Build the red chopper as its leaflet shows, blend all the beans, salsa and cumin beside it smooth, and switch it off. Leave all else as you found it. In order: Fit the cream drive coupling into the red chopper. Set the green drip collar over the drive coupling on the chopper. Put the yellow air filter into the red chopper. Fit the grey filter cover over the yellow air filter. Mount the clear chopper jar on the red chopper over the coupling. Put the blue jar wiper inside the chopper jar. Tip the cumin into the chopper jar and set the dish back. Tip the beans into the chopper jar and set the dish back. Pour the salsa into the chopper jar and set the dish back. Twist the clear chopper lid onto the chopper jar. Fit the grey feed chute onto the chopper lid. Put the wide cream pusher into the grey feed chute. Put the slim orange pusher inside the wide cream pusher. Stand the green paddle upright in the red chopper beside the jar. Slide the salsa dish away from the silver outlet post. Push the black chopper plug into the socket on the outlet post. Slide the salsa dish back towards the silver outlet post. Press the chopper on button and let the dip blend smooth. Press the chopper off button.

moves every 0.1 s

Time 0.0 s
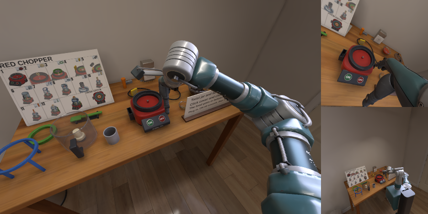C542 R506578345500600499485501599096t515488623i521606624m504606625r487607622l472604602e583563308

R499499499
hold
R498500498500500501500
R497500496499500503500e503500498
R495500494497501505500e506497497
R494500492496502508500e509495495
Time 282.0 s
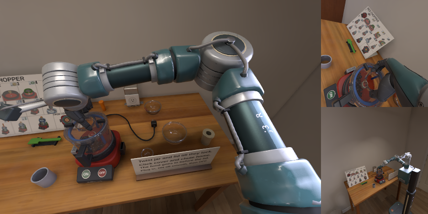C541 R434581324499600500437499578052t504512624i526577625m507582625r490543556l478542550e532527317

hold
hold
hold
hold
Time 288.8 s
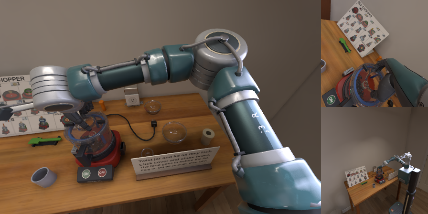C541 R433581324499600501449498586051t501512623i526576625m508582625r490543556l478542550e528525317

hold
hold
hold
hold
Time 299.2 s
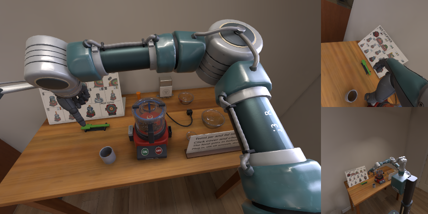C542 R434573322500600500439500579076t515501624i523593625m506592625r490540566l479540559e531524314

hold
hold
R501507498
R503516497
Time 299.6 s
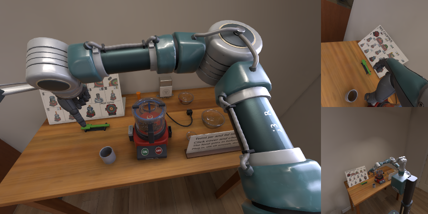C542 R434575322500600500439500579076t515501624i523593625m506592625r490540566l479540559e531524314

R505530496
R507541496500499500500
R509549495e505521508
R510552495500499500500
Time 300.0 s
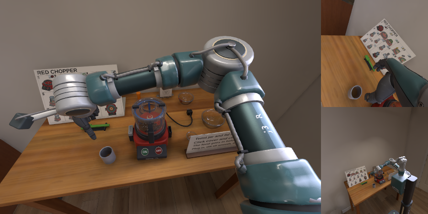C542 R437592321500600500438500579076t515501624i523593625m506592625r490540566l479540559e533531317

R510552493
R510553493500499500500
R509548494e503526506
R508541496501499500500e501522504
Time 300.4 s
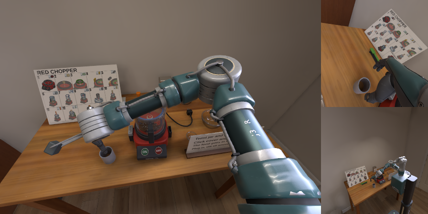C542 R441610319500600499438501578076t515501624i523593625m506592625r490540566l479540559e534542320

R505529497e501516503
R503518497
R501508498
hold
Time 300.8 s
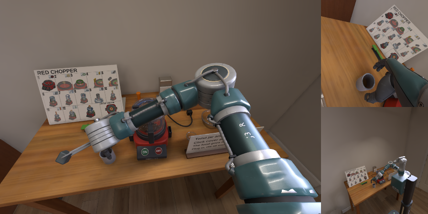C542 R443619318500600500437500578076t515501624i523593625m506592625r490540566l479540559e535547321

hold
hold
hold
hold
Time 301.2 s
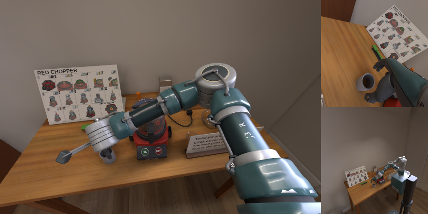C542 R443619318500600500437500578076t515501624i523593625m506592625r490540566l479540559e535547321

R499499500
hold
hold
hold
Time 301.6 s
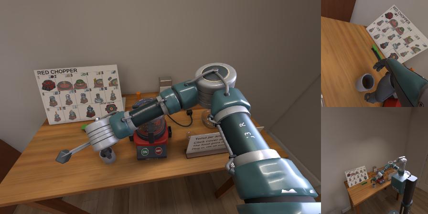C542 R443619318500600500437500578076t515501624i523593625m506592625r490540566l479540559e535547321

hold
hold
hold
hold
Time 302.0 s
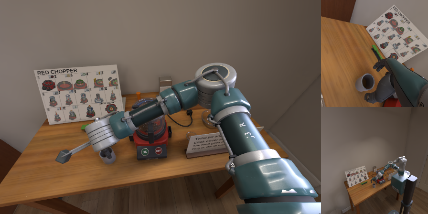C542 R443619318500600500437500578076t515501624i523593625m506592625r490540566l479540559e535547321

hold
hold
hold
hold
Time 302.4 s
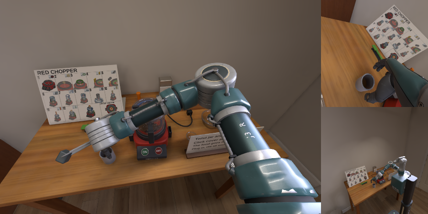C542 R443619318500600500437500578076t515501624i523593625m506592625r490540566l479540559e535547321

hold
hold
hold
hold
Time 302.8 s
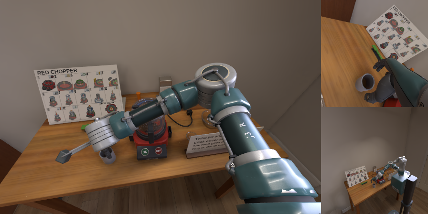C542 R443619318500600500437500578076t515501624i523593625m506592625r490540566l479540559e535547321

hold
hold
hold
hold
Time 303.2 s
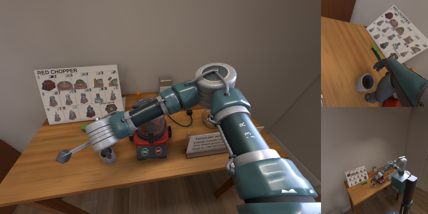C542 R443619318500600500437500578076t515501624i523593625m506592625r490540566l479540559e535547321

hold
hold
hold
hold
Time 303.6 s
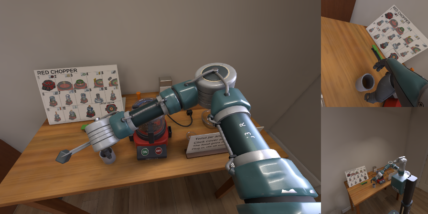C542 R443619318500600500437500578076t515501624i523593625m506592625r490540566l479540559e535547321

hold
hold
hold
hold
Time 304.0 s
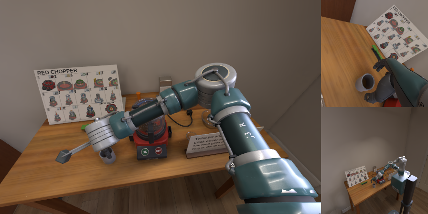C542 R443619318500600500437500578076t515501624i523593625m506592625r490540566l479540559e535547321

hold
hold
hold
hold
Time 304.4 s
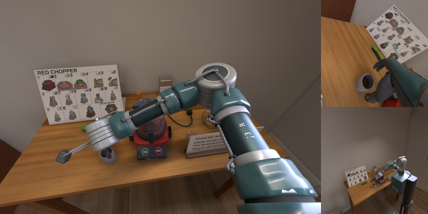C542 R443619318500600500437500578076t515501624i523593625m506592625r490540566l479540559e535547321

hold
hold
hold
hold
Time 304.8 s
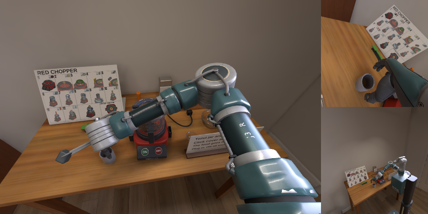C542 R443619318500600500437500578076t515501624i523593625m506592625r490540566l479540559e535547321

hold
hold
hold
R499501499
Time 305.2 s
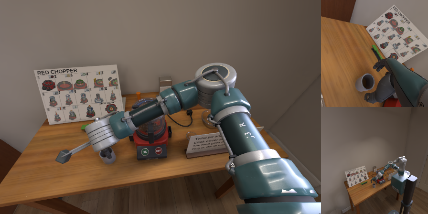C542 R443619318500600500437500578076t515501624i523593625m506592625r490540566l479540559e535547321

R498509497
R497517496
R498522496499500500500
R499520497
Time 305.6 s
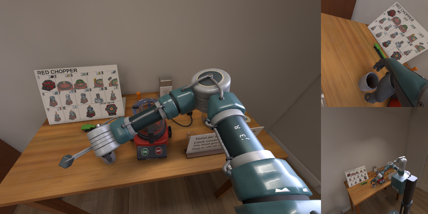C542 R442626317500600500437500578076t515501624i523593625m506592625r490540566l479540559e533551321

R499515498
R499510499e497504500
R499505499
hold
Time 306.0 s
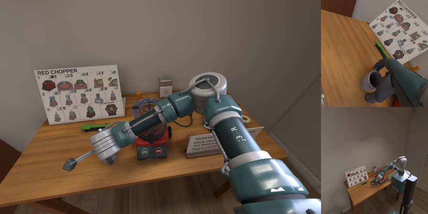C542 R442630317500600500437500578076t515501624i523593625m506592625r490540566l479540559e532554321

hold
R500500499
hold
hold
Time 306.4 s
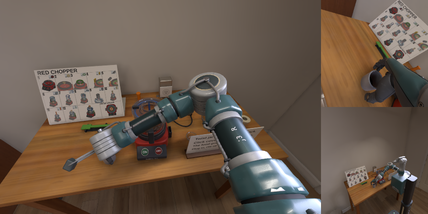C542 R442630317500600500437500578076t515501624i523593625m506592625r490540566l479540559e532554321

hold
hold
Rt500504500i500496500m500498500
Rt500507500i500493500m500495500
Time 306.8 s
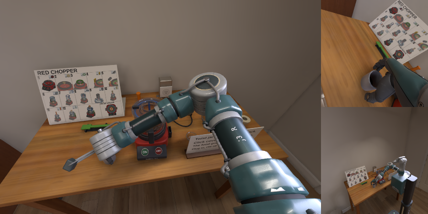C542 R442630317500600500437500578073t515502624i523590625m506591625r490540566l479540559e533554321

Rm500495500
Rt500506500i500494500m500495500
Rt500506500i500494500m500495500
Rt500506500i500494500m500495500
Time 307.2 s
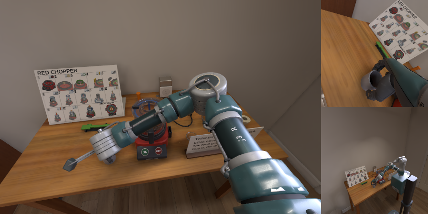C542 R442630317500600500437500578060t515509624i523583625m506585625r490540566l479540559e532554321

Rt500505500i500495500m500495500
Rt500505500i500495500m500495500
Ri500495500m500495500
Rt500499500i500499500m500495500
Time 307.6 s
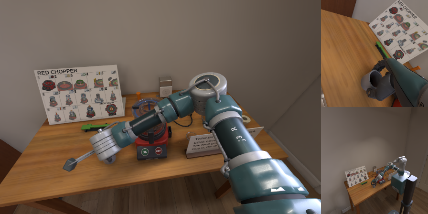C542 R442630317500600500437500578050t515514624i524578625m506579625r490540566l479540559e533554321

Rt501500500m500500501
Rt502520497i499492499m500493498r500500498l500500499
Rt504541489i498481497m500484495r500500497l500500497
Rt505553478i498473492m499475490
